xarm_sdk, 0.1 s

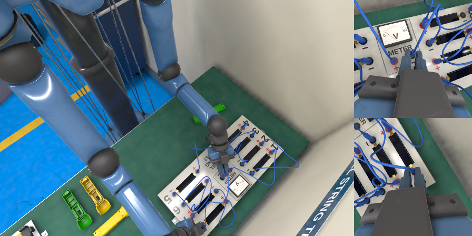R 673 -115 78, 21 52 -83, 93 -38 0, 11. L 592 102 78, 60 -30 -74, -45 -89 0, 12. Base. Camera 606 -170 1011, -32 29 -90, 68 73 -1
right.set_servo_cartesian([672.7, -114.8, 78.5, -179.7, -34.1, 67.7])
right.set_gripper_position(99)
left.set_servo_cartesian([591.7, 101.9, 78.5, 179.8, -42.0, -26.5])
left.set_gripper_position(112)
base.move(0.0, 0.0, 0.0)

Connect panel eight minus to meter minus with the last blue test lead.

right.set_servo_cartesian([673.0, -114.8, 74.1, -179.7, -34.1, 67.7])
right.set_gripper_position(0)
left.set_servo_cartesian([591.1, 101.2, 73.9, 180.7, -43.2, -27.6])
left.set_gripper_position(3)
base.move(0.0, 0.1, 0.0)
